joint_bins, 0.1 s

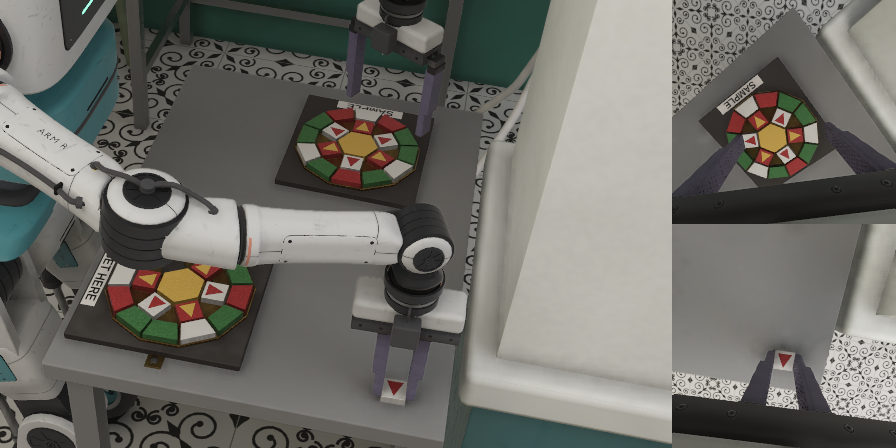R joints 81 27 -87 48 -95 83 -71, 619 -276 869, 0 0 -100, 100 4 0, 30. L joints 98 35 -103 84 98 -83 -73, 529 201 949, 0 0 -100, 87 -50 0, 128. Torso joints 383. Base. Camera 617 -1110 1896, -8 73 -68, 98 18 8

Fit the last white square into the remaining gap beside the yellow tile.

131 129 128 130 129 131 129 40 128 128 128 128 128 128 128 255 128 128 128 128
